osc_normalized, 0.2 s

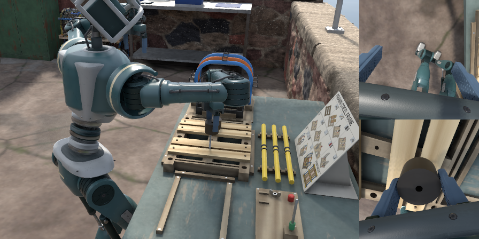R 421 -193 156, 0 0 -100, -34 -94 0, 58. L 401 362 359, 0 -1 -100, 26 -97 1, 110. Base. Camera -523 -1183 826, 56 71 -43, 79 -61 2

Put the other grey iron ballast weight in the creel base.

[0.006, 0.030, -0.028, 0.000, 0.000, 0.000, 0.13, 0.000, 0.000, 0.000, 0.000, 0.000, 0.000, -1.00, 0.000, 0.000, 0.000]
